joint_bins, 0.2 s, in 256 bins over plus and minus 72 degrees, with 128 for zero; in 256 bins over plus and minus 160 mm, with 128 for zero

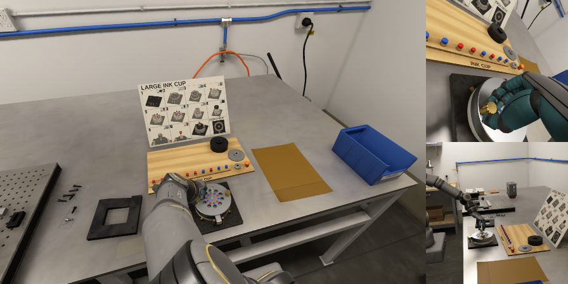R joints 79 -30 101 127 -10 36 82, 412 81 71, 0 0 -100, 66 -75 0, 15, tips 13 26 104, 21 54 106, 5 52 105. Torso joints 579. Base. Camera 21 136 661, 73 -21 -65, -27 -96 0

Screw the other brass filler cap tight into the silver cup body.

128 128 128 128 128 128 128 0 129 134 126 127 123 126 128 126 126 128 128 128 128
